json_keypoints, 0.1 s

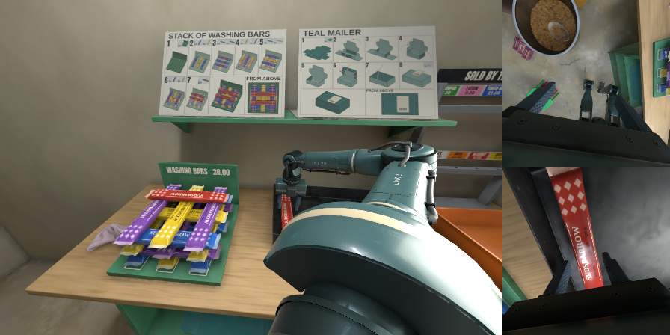R 274 -613 59, 0 -1 -100, -89 -46 0, 59. L 423 228 361, 0 0 -100, 0 -100 0, 110. Base. Head -55 26. Camera 82 -75 506, 52 -74 -44, -82 -57 0
{"right": {"points": [273.1, -612.3, 179.0, 308.4, -594.7, 59.1, 238.9, -631.2, 59.0]}, "left": {"points": [422.9, 228.4, 480.8, 423.0, 163.4, 360.8, 422.9, 293.4, 360.7]}, "base": [0.0, 0.0, 0.000], "head": [-0.960, 0.455]}

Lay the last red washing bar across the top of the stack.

{"right": {"points": [273.5, -611.9, 149.0, 308.4, -594.5, 29.0, 239.0, -631.3, 29.1]}, "left": {"points": [423.1, 228.3, 480.7, 423.1, 163.3, 360.7, 423.1, 293.3, 360.7]}}
